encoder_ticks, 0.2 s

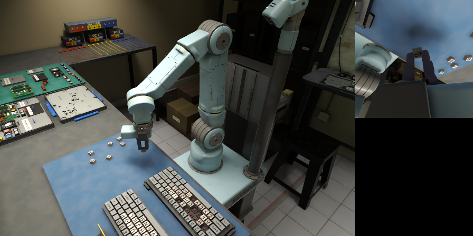R joints 11 -3 3 131 -17 61 -80, 349 -44 932, -1 0 -100, 82 -57 -1, 15. Torso joints 376. Camera 672 555 1508, -52 -65 -56, -78 62 1
2174,2012,2077,3543,1859,2745,1138,15,376

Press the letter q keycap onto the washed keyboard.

2143,2012,2131,3542,1866,2746,1412,12,376
